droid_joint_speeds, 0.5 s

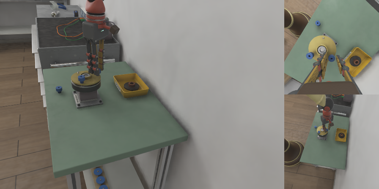R joints -21 37 27 68 0 47 -120, 675 255 140, 0 0 -100, 63 78 0, 33. Torso joints 407. Camera 662 -508 507, 22 81 -54, 97 -21 9

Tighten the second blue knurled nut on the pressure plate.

[0.00, 0.00, 0.00, 0.00, 0.00, 0.00, 0.00, 1.00, 0.000]
